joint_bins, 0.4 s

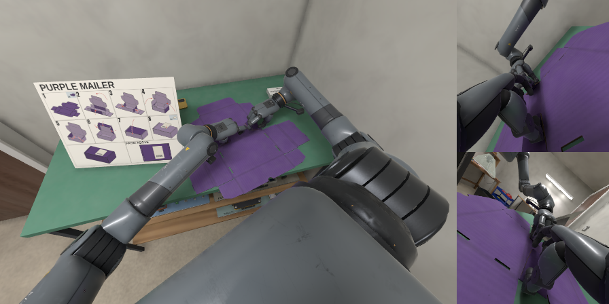R joints 5 55 9 78 115 -96 -92, 458 -418 22, 11 41 -90, 9 90 42, 29, tips 17 15 108, 27 77 109, 6 44 75, -13 40 67. L joints 45 0 -63 79 53 -33 -30, 469 -317 24, 22 -42 -88, 9 91 -41, 29, tips 17 -15 108, 27 -77 109, 6 -44 75, -13 -40 67. Torso joints 665. Base. Head -35 55. Camera 108 -41 559, 47 -33 -82, -57 -82 0

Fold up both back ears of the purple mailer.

123 147 142 147 132 123 149 79 128 128 128 128 128 128 128 128 128 128 128 128 143 141 137 159 124 90 154 78 129 129 128 128 128 128 128 128 128 128 128 128 128 128 128 128 128 128
